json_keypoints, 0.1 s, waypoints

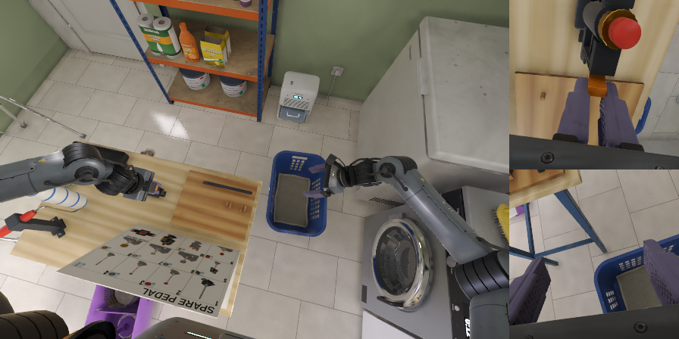R 498 -136 94, -3 65 -76, 99 -8 -11, 94. L 336 401 134, 17 0 -99, 99 -1 17, 15. Base. Camera 214 13 845, 35 8 -93, 23 -97 0
{"right": {"points": [501.6, -214.6, 185.2, 441.7, -131.8, 100.3, 554.6, -140.9, 88.2]}, "left": {"points": [315.0, 401.1, 252.1, 352.8, 400.9, 136.9, 318.6, 401.0, 130.9]}, "base": [0.0, 0.0, 0.000]}

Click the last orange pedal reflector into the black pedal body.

{"right": {"points": [501.8, -214.7, 185.9, 441.8, -132.0, 101.0, 554.8, -141.1, 88.8]}, "left": {"points": [315.1, 403.2, 248.0, 348.3, 402.9, 131.9, 321.9, 403.0, 127.4]}, "base": [0.1, -0.1, 0.000]}
